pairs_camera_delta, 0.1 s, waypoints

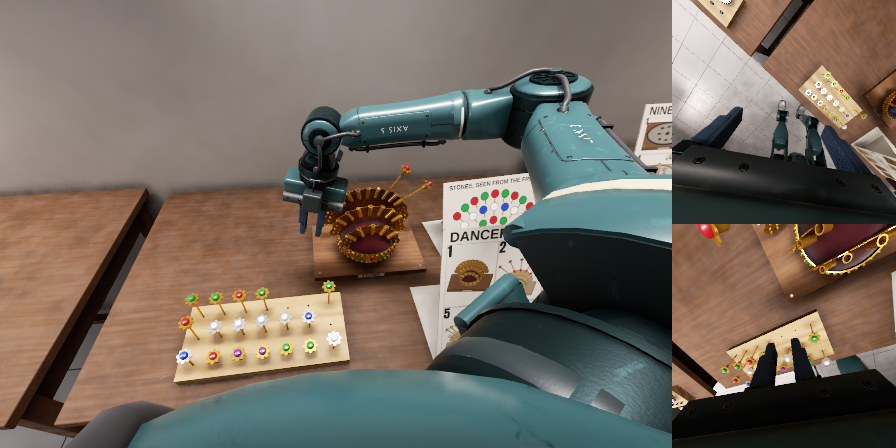R -51 8 580, -15 74 65, 98 20 0, 21. L -409 4 210, 0 70 72, 81 -42 41, 110. Base. Head -36 46. Camera 638, 0 -70 -72

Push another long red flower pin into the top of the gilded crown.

R: position x=-62 y=+44 z=-1 rotation rx=+2.4 ry=-2.8 rz=-8.4 | L: position x=+1 y=+0 z=+0 | base forward=+0 left=+0 turn_left=+0.0 | head pan=+0.1 tilt=-0.1
